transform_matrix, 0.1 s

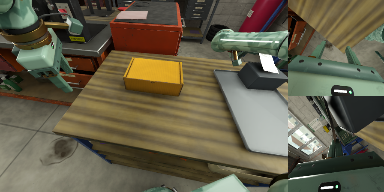R 531 -675 125, -30 -93 -22, 39 10 -92, 0. L 524 132 161, 16 1 -99, -99 -3 -17, 65. Base. Head -16 50. Camera 220 -21 378, 62 -18 -77, -27 -96 0
right matrix: -0.873 0.387 -0.296 0.531 0.358 0.098 -0.928 -0.675 -0.330 -0.917 -0.224 0.125; gripper: 0.000
left matrix: 0.026 -0.986 0.165 0.524 -1.000 -0.025 0.006 0.132 -0.001 -0.165 -0.986 0.161; gripper: 0.065
base: 0.000 0.000 0.000
head: -0.279 0.872

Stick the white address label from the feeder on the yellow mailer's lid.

right matrix: -0.877 0.426 -0.222 0.527 0.291 0.104 -0.951 -0.671 -0.382 -0.899 -0.216 0.154
left matrix: 0.026 -0.986 0.166 0.523 -1.000 -0.025 0.005 0.132 -0.001 -0.166 -0.986 0.162
head: -0.277 0.872
